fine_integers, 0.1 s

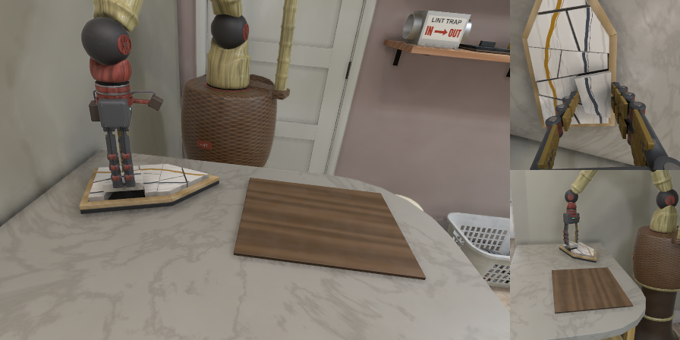R 605 35 81, 0 -1 -100, 77 64 -1, 54. Base. Camera 1044 516 432, -82 -30 -48, -39 92 9
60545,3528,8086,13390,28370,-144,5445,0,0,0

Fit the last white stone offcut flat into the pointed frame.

60525,3508,7957,13451,28345,-69,4886,24,10,1
